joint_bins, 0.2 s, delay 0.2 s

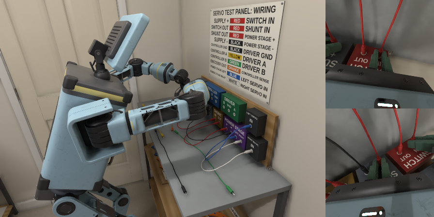R joints 122 10 -101 75 -103 53 -95, 650 45 69, 46 32 -83, 11 91 41, 11. L joints 128 30 -107 83 -98 62 -129, 662 163 69, 43 -6 -90, 11 99 -2, 11. Torso joints 405. Base. Camera 49 -897 594, 31 86 -41, 92 -37 -7

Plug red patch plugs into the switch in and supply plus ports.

130 131 127 139 123 130 138 59 130 132 128 137 126 129 134 48 128 128 128 128
